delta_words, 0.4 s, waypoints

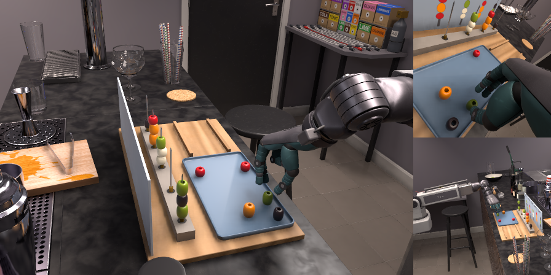R 138 405 589, -11 99 -8, -61 0 79, 25, tips 14 27 122, 24 68 123, 6 68 123, -9 32 78, -18 32 70. Base. Camera 471, 2 47 88, 100 -4 0

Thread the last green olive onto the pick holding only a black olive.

R left 1 down 31 cw 1 open 1t500499500i500500500m500500500r500499499l501501500 B500500500
